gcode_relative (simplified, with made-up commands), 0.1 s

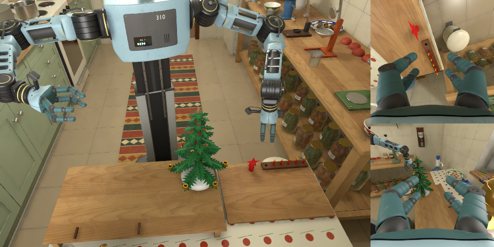R 420 -291 479, 42 89 -21, 90 -43 0, 50, tips 19 -33 131, 19 33 131, -19 33 131, -19 -33 131. L 440 393 200, 5 13 -99, -86 52 2, 56, tips 19 36 131, 19 -36 131, -19 -36 131, -19 36 131. Base. Camera 1089 -117 948, -72 18 -67, 26 97 -2

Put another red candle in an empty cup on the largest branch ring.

T2 G91 G1 X7.1 Y5.1 Z-24.2 A0.4 B-0.4 C1.0 S56.8
